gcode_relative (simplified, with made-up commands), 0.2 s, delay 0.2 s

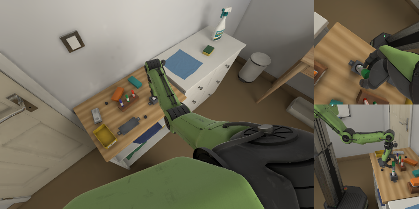R 589 -167 129, 52 21 -83, -78 -27 -56, 33, tips 15 22 124, 24 70 125, 6 70 126, -10 40 66. Camera 112 -23 814, 47 -17 -87, -34 -94 0

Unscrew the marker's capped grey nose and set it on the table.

G91 G1 X0.2 Y-1.0 Z0.1 A0.0 B-0.3 C15.9 S16.9
M100 (thumb) -0.1 5.4 -1.1
M100 (index) 0.2 -3.0 -0.8
M100 (middle) -0.3 -2.5 -0.3
M100 (ring) 0.0 -0.4 -2.3
